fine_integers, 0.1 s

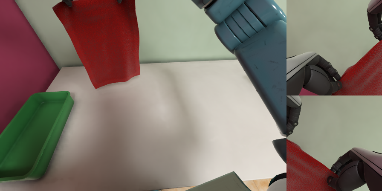R 684 -84 1226, 41 9 -91, 91 0 41, 4, tips 16 42 121, 21 60 124, 4 61 124. L 683 79 1227, 41 -9 -91, -91 0 -41, 1, tips 16 -41 123, 21 -57 125, 4 -58 124. Base. Head -16 48. Camera 171 -22 1294, 64 -18 -74, -28 -96 0
68424,-8367,122605,20063,20382,5199,363,1627,4182,12112,2072,5980,12402,404,6109,12407,68333,7875,122704,-20054,20450,-5267,135,1593,-4094,12286,2149,-5674,12495,361,-5785,12442,0,0,0,-2802,8389

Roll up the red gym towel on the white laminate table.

68417,-8376,122620,20062,20379,5201,0,1604,4666,11926,2072,5384,12194,422,5870,12298,68332,7896,122707,-20055,20444,-5269,0,1675,-5116,11910,2071,-4813,12172,390,-5429,12274,-11,-17,0,-2806,8390
